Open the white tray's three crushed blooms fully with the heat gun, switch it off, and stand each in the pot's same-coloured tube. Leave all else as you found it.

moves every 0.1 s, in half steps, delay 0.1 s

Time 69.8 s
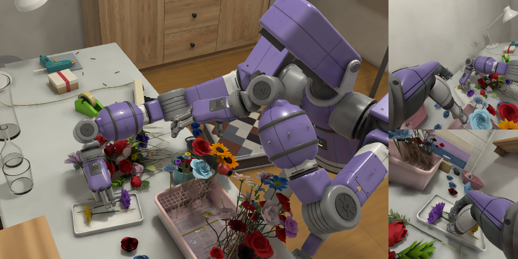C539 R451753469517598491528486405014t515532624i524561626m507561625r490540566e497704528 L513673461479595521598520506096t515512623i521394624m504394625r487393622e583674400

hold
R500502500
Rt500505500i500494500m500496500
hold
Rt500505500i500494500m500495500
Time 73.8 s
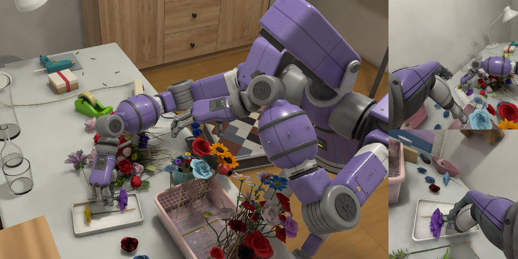C539 R451751469510598483476486404014t515532625i525559627m507563626r490540565e504709550 L513673461479595521598520506096t515512623i521394624m504394625r487393622e583675400

hold
hold
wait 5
R500498500
R500494500
R500486500500496500500
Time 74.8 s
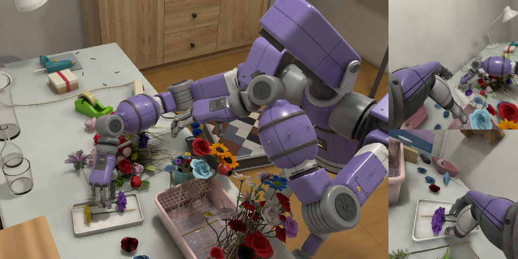C539 R451751469510598483476486404034t515522625i524571626m507571625r490540566e504709550 L513673461479595521598520506096t515512623i521394624m504394625r487393622e583675400

R500478500500490500500
R500480500500480500500
R500488500500470500500
R498492499500464500500
R498492499500462500500
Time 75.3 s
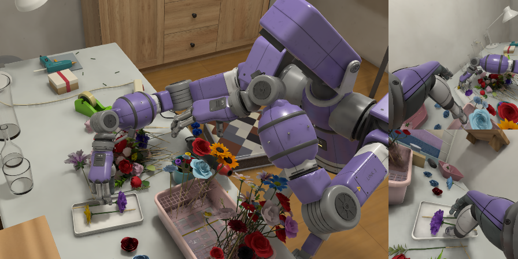C539 R451747469512598485489486402034t515522625i524571626m507571625r490540566e501707546 L513673461479595521598520506096t515512623i521394624m504394625r487393622e583675400

R499492497500462500500
R499492497502464501500
R500492500502468501500
R500494500500476500500
R500496500
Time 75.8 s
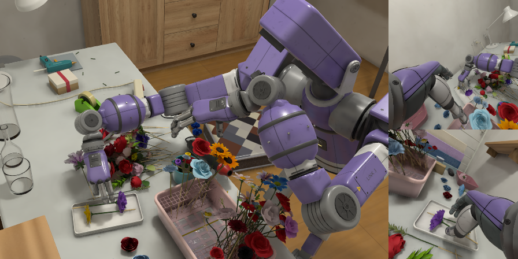C539 R451745469516598490522486403034t515522625i524571626m507571625r490540566e497703534 L513673461479595521598520506096t515512623i521394624m504394625r487393622e583675400

hold
hold
Rt500505500i500496500m500498501
Rt500507500i500494500m500492501
Rt500507500i500494500m500495500
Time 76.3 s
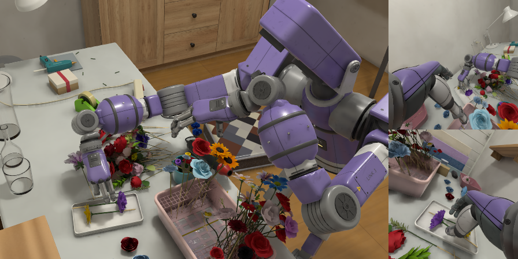C539 R451744469517598490527486405031t515524625i524569626m507570626r490540566e496702532 L513673461479595521598520506096t515512623i521394624m504394625r487393622e583675400

Rt500506500i499494500m500494500
Rt500503499i499498499m499498499r500500499
Rt500502499i500498499m499498499r500500498
Ri500499500r500499500
Rt500501500i500498500m500499500r500500499
Rt500501500
Rr500501498
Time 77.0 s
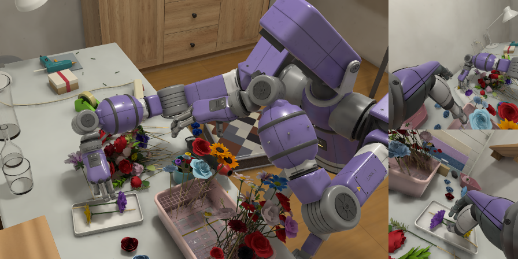C539 R451744469517598490527486405016t515532624i524562625m506563625r490540565e496702532 L513673461479595521598520506096t515512623i521394624m504394625r487393622e583675400

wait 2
R498498499499502502500r500499502
R494496498499506504500r500500501
R491494497500512506500
R487492493499516508500r500500499
R489492494497514508500r500500499
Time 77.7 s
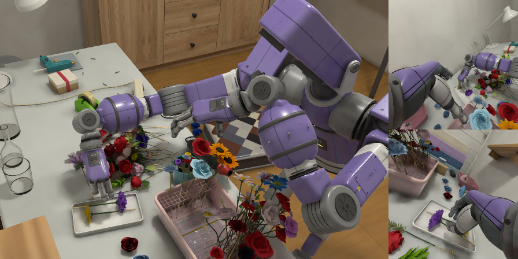C539 R450744469514598490523487404015t515532624i523561625m506563625r490541565e496702534 L513673461479595521598520506096t515512623i521394624m504394625r487393622e583675400

R492496497498510506500r500500499
R496498499
hold
hold
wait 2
R500514500
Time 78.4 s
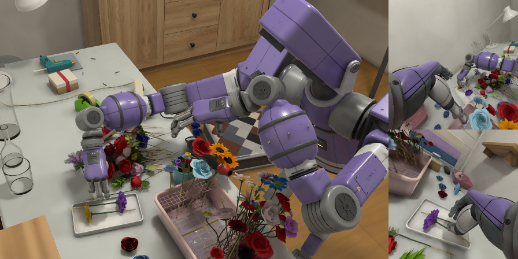C539 R448742468509599488516486402015t515532624i523561625m506563625r490541564e497703536 L513673461479595521598520506096t515512623i521394624m504394625r487393622e583675400

R501528498
R501540498
R501544498
R500534500
R500522500
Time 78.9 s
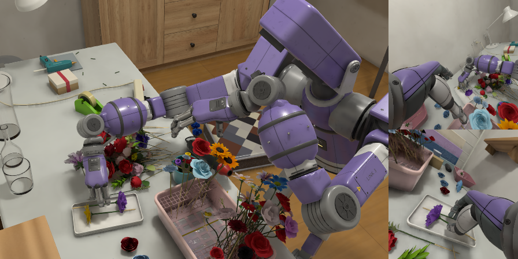C539 R448750467509599487516486402015t515532624i523561625m506563625r490541564e498706535 L513673461479595521598520506096t515512623i521394624m504394625r487393622e583675400

hold
hold
Rm500498500r500500502
Rt500503500i500496500m500496500
Rm500496500
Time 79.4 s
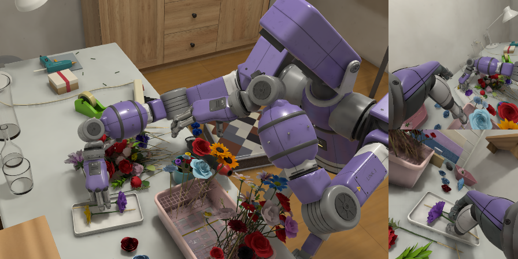C539 R448753467509599488516486402014t515532624i523561625m506562625r490541565e499706534 L513673461479595521598520506096t515512623i521394624m504394625r487393622e583675400

Rm500495500
Rt500503500i500496500m500495500
Ri500496500m500495500
Rt500503500i500496500m500495500
Rt499503500i500496500m500495500
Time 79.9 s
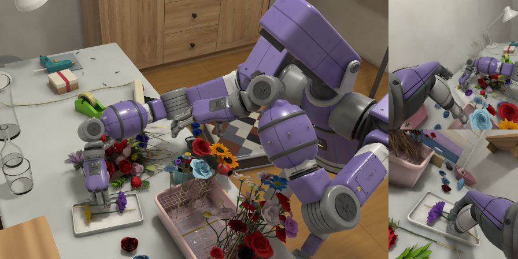C539 R448753467509599488516486402003t516537624i524555625m506554625r490541566e499706534 L513673461479595521598520506096t515512623i521394624m504394625r487393622e583675400

Rt499501500i500496500
Rt500501500i500500499m500500499
Ri500501500r500500499
Rr500500498
Rt500503499i500499500m500499500
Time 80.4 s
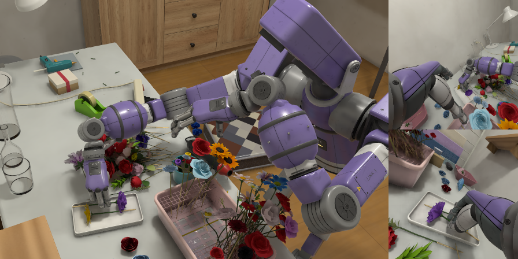C539 R448753467509599488516486402002t515537624i524554625m506553625r490541565e498706534 L513673461479595521598520506096t515512623i521394624m504394625r487393622e583675400

R500492500m500498500
R500484500
R500472500
R500464500
R500466500
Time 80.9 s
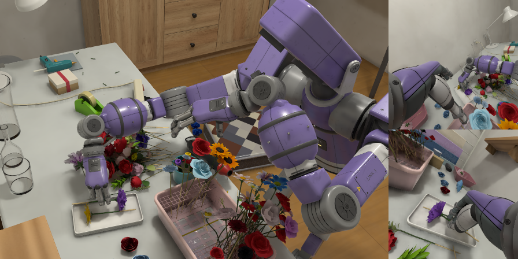C539 R448748468509599488516486402001t515537624i524554625m506553626r490541564e498706535 L513673461479595521598520506096t515512623i521394624m504394625r487393622e583675400

R501476498
R500488500
hold
hold
hold
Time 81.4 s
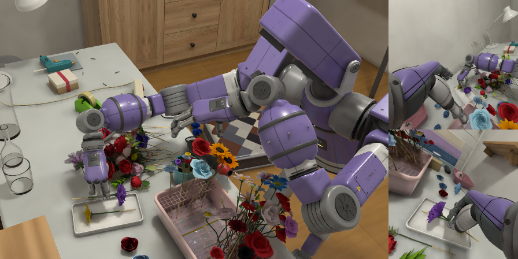C539 R448744468509599488516486402001t515537624i524554625m506553626r490541564e497704536 L513673461479595521598520506096t515512623i521394624m504394625r487393622e583675400

R502494501497504497500e499494508
R506486502494508492500
R511474506493514483500
R516468508489518477500
R516462510488520474500
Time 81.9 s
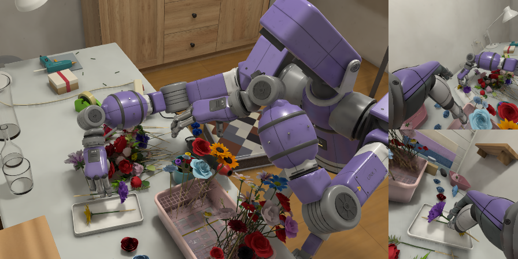C539 R450740468516597483507481402001t515537624i524554625m506553626r490541564e498703538 L513673461479595521598520506096t515512623i521394624m504394625r487393622e583674400

R518462509489520473500
R518460509487522472500
R518460509487522472500
R517462510487522472500
R519460511487522472500
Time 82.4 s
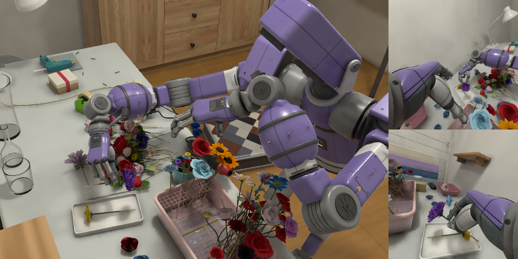C539 R455729470534588467482471406001t515537624i524554625m506553626r490541564e501705547 L513673461479595521598520506096t515512623i521394624m504394625r487393622e583674400

R520460509487522472500
R520462509486522474500
R520464509487522472500
R520462509487522472500e521494548
R520462509487522472500e522494546
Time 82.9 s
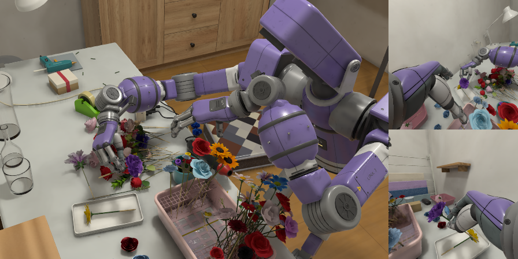C539 R461718472546572448455469416001t515537624i524554625m506553626r490541564e506706558 L513673461479595521598520506096t515512623i521394624m504394625r487393622e583674400

R522462510489522473500
R522462510489522473500
R522460510487522472500
R522462510486522474500
R520464509486522474500
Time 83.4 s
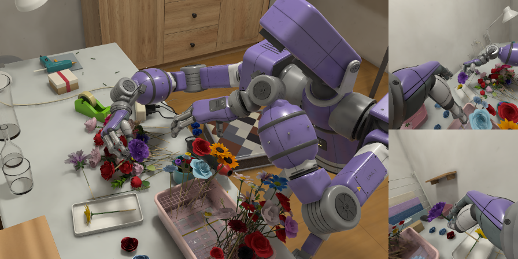C539 R467707474549553431432474432001t515537624i524554625m506553626r490541564e513704570 L513673461479595521598520506096t515512623i521394624m504394625r487393622e583675400

R523464508487520472500
R523464508487522472500
R523468513486522474500
R527474518486522474500
R535492532487522472500
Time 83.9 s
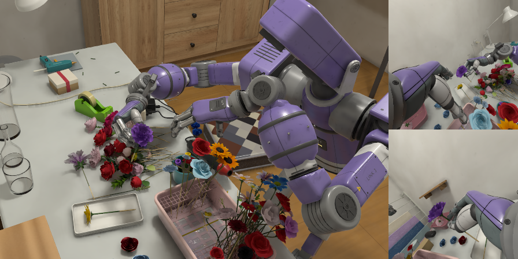C539 R473697476544531416414486450001t515537624i524554625m506553626r490541564e522705579 L513673461479595521598520506096t515512623i521394624m504394625r487393622e583675400

R545512548489520473500
R553530566489520473500e614532538
R557538573488520474500e630534529
R559544574488522474500e640532518
R556544569487520476500e634524505
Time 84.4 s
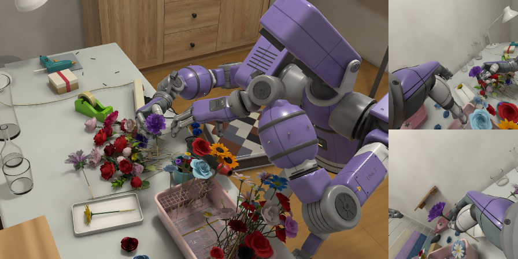C539 R485701491531512406405504470001t515537624i524554625m506553626r490541564e547711589 L513673461479595521598520506096t515512623i521394624m504394625r487393622e583674400

R546540557490514481500e610518495
R533532539494508487500e576514489
R517522519498504493500e539510491
R507514505e515506495
Re501502498
